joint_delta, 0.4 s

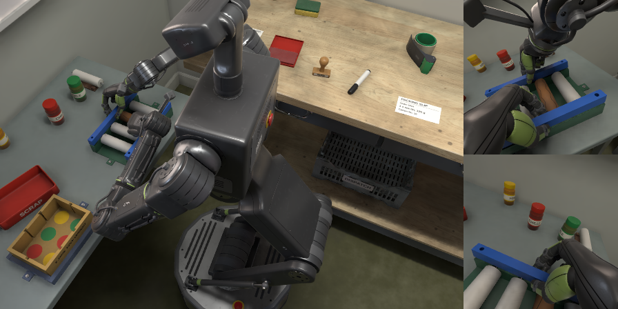R joints 53 50 -76 115 -154 57 -92, 494 -134 60, 9 35 -93, 99 -12 5, 11, tips 16 33 124, 24 59 125, 7 59 125, -10 40 62, -21 39 56. L joints 42 12 -81 118 7 -85 90, 349 -116 61, 0 -36 -93, -99 12 -5, 11, tips 15 -35 124, 22 -61 126, 6 -61 125, -10 -40 62, -21 -39 56. Torso joints 412. Base. Camera -201 628 1147, 19 -55 -81, -95 -33 0

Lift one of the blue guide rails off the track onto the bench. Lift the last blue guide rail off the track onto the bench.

R526508511521534523489489t505538480i496481492m498481490r500501496l500500497 L516489522523524461491489t505464481i498521491m499519490r500499495l500499497 B500500500
